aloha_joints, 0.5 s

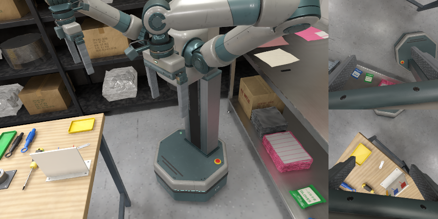R joints 130 13 -96 85 -51 97 -107, 521 7 365, 0 0 -100, 0 100 0, 128. L joints -5 126 28 115 -49 91 -143, 410 399 322, 0 0 -100, 0 -100 0, 128. Torso joints 636. Base. Camera 719 851 736, -42 -66 -63, -78 61 -12
[-0.092, 2.198, 0.497, 2.008, -0.853, 1.596, -2.501, 1.00, 2.275, 0.228, -1.668, 1.489, -0.893, 1.694, -1.872, 1.00, 0.636, 0.000, 0.000, 0.000]

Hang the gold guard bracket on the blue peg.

[-0.095, 2.200, 0.497, 2.007, -0.854, 1.596, -2.502, 1.00, 2.273, 0.229, -1.669, 1.489, -0.894, 1.692, -1.873, 1.00, 0.636, -0.057, -0.129, 0.314]
